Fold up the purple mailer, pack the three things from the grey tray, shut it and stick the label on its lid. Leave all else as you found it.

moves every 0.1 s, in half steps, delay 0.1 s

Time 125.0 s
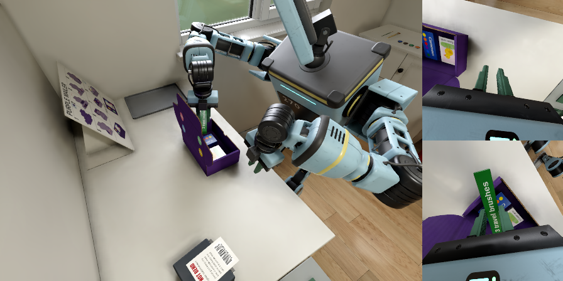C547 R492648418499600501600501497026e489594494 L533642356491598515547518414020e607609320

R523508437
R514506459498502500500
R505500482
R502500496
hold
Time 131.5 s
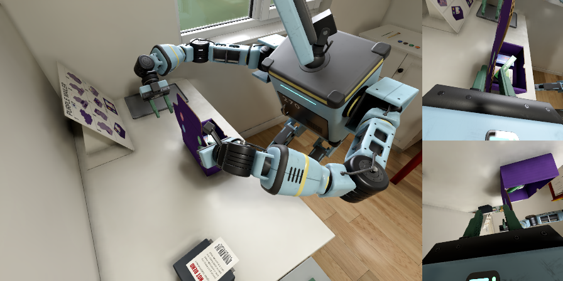C547 R453640422539558429588500548046e486618514 L493634374461557572587499549026e591619328

L481500535
L493500514
L498500504
hold
L500500500
L500500500500500500474
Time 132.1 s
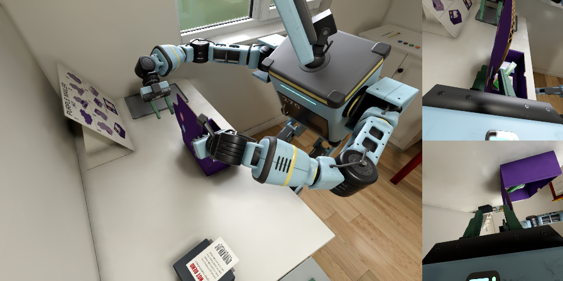C547 R454641421539558428588500548046e486618514 L489634381460557572587499549026e586618332

hold
hold
hold
R502500500
R510500504498500500500
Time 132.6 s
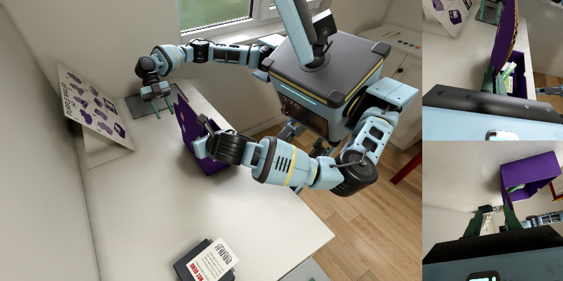C547 R454641421539558428588500548046e486618514 L489634381460557572587499549003e586618332

R522498509
R541498512498502498500
R554498508e512496544
R562500495
R561500479
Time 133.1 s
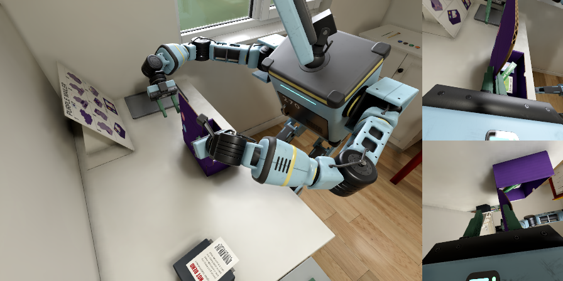C547 R463641423538557427588500547045e489618524 L489634381462557572588499547003e586618332

R550500462
R538500454
R524500459
R511500470
R503500484500500500500
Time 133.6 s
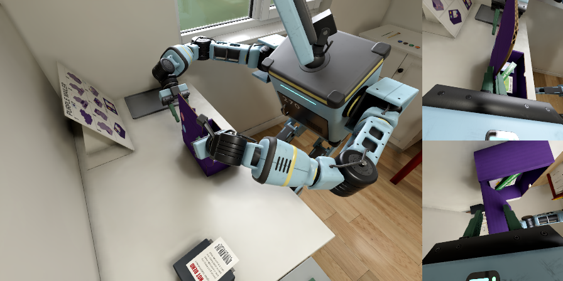C547 R474641414539557428588500547046e487618520 L489634380461557572587499549003e586618332

hold
hold
R500500488500500500460e498494490
R501500478500500500460e495488480
R501500478500500500460e497494486
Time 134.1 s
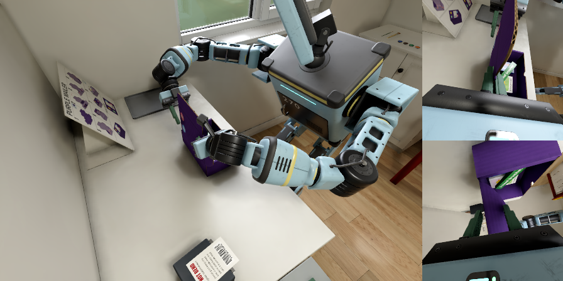C547 R474641412539557428588500548042e487617519 L489634380460557572587499549002e586618332

R499500486500502500472
R502500492
hold
hold
hold
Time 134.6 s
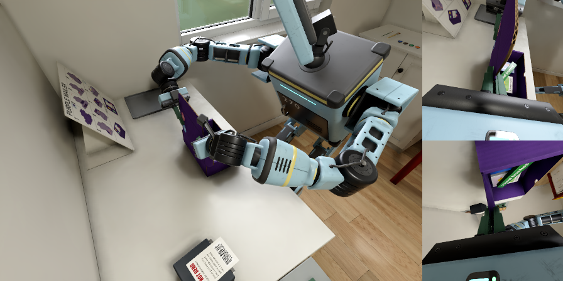C547 R474641409539557428588500548006e486617516 L489634380461557572588499548003e586618332

L498500502500498500540
L500496498500498500540
L507486486500498500540
L517472469500498500527
L526454451
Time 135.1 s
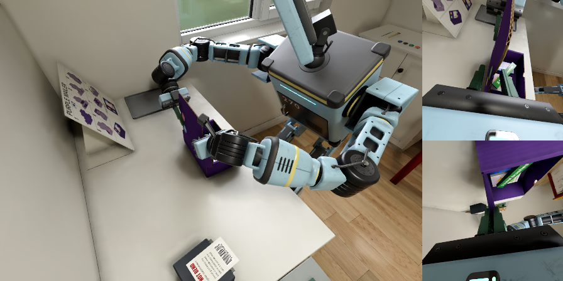C547 R474641408539557428588500547006e486617516 L491631377461557572587499549046e588617330

L529446435500500502500
L511462421
L487492420
L477526437
L482552457
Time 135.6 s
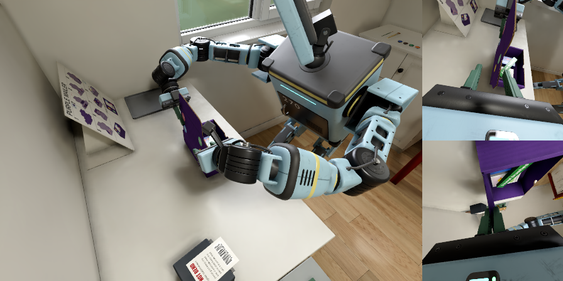C547 R474641408539557428588500547006e486617516 L492624360460557572587500549046e589614330

L497558480
L512556502
R496504502500500500500 L527558521494500496500
L534528545e551512464
L532500559
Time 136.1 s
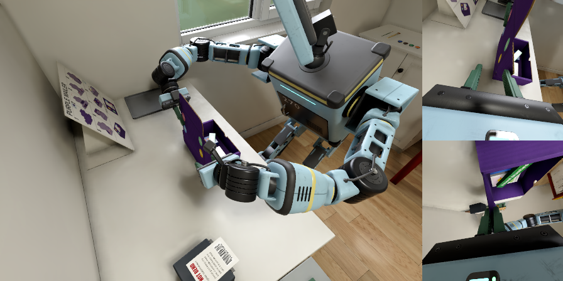C547 R474641409540557428588500548006e487617516 L495635359460557572587499549046e591620328

L521498567
L497500566
R498502498 L478500561
L474500547
L479498533
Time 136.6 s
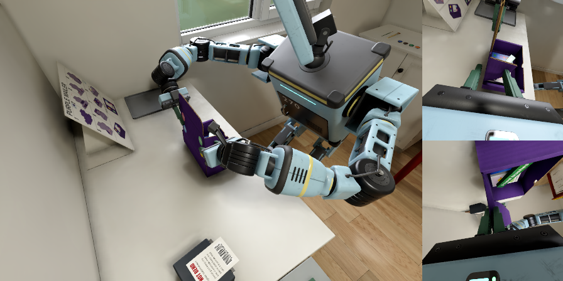C547 R474641409539557428588500548006e487617516 L495635376461558572588500548046e592620327

L487500515
hold
hold
hold
L488500510500498500460
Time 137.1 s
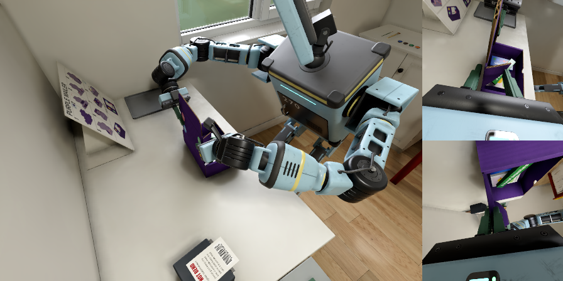C547 R474641409539557428588500547006e487617516 L494635378461558572588500548046e591619328

L479500519500500500460
L479500519500500500460
L487500513
L494500508
hold
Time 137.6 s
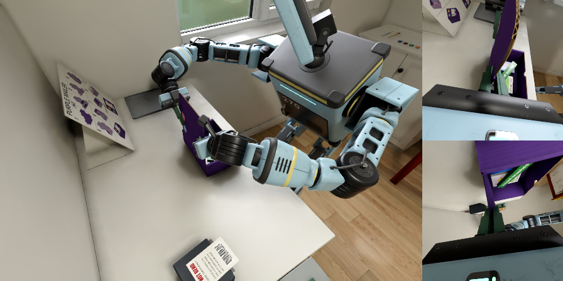C547 R474641409540557428587500549006e486617516 L490635381461558572588500548008e587619331

hold
R502498496500504500540
R500498500500504500540
R494496512500502500540
R483496533500502500537
R468486553
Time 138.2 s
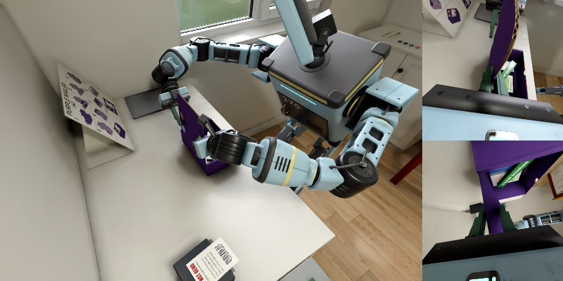C547 R474640410539557428588500548037e487617517 L490635382460558572587500549007e587619331

R457476566
R454454544e502482506
R454434512e495472476
R457418482e488462442
R462416464502500500500e487458426 L500500498
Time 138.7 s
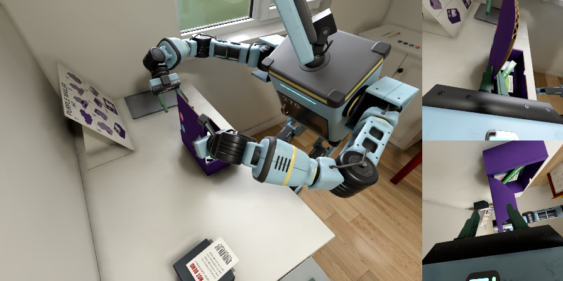C547 R463630421539557427588501547060e488614520 L490635382460558572587500549007e587619331

R478420443506500498500e490454408
R497434426510500496500e498456402
R519456415512500496500e504460406
R533470415514500495500
R537486432514500493500
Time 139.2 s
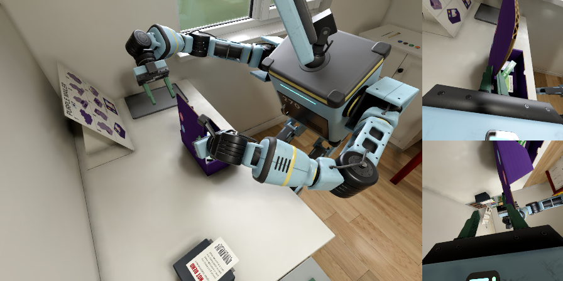C547 R460611403541561432588494548060e487601492 L490635382460557572587500549007e587619331

R538494458512500492500
R544506492511500486500
R553516520511500480500e495506536
R555528532511500480500
R553540530511500482500
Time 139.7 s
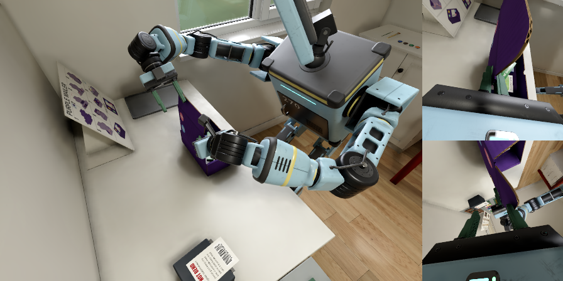C547 R472611398549562439586477546059e487601493 L490635382461558572588501548007e587619331

R543556520509498484500
R529562513507498486500
R514554505506498490500
R502542502506498492500e494530494
R496524498
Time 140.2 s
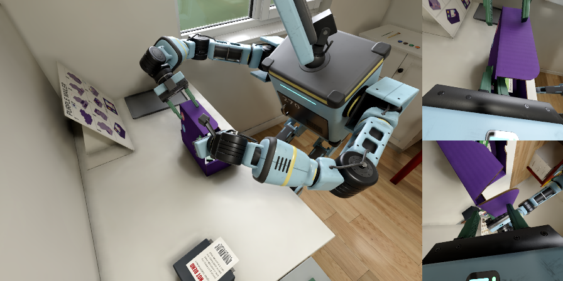C547 R480623402557559443582463544060e485607498 L490635382461558572588500548007e587619331

hold
R500506500
hold
hold
R500510500502500498487 L500498498500498500539
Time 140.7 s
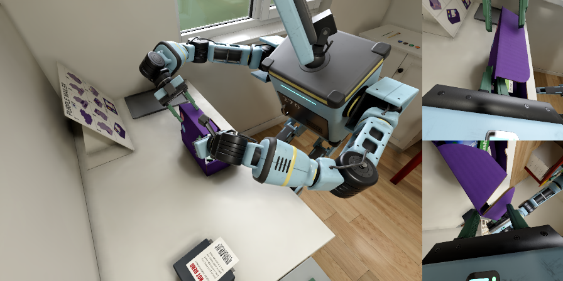C547 R480625402559558444581461544060e485610497 L490635382461557572588500548007e587619331

R502514502504500494500 L502498494
R502516502506500492500 L511498480
R502516502506500494500 L524502463
R500516502504500496500 L541504438
R500512500502500496500 L555506422
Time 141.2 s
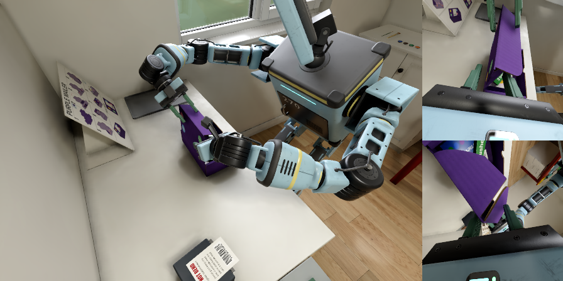C547 R481627403562557446578455543047e485611496 L493635378460557571587500549046e590620329

L569510431
L580516455e578512457
Re500508500 L588520498e588508458
L590526536
L585532563502498498500
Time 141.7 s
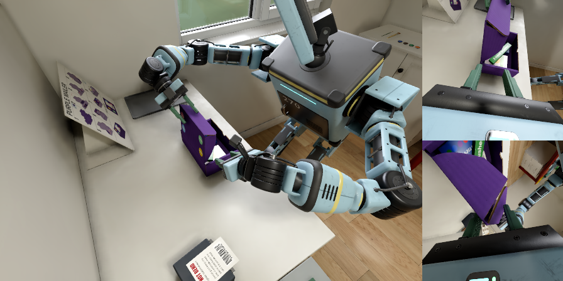C547 R481628403564556447577453543048e485613496 L514639366459557571587501549046e614623316

L569530575502494500500
L534534587500488500500
L500534596500482498500
L478528595500482500500e458478512
L471524583500482500500
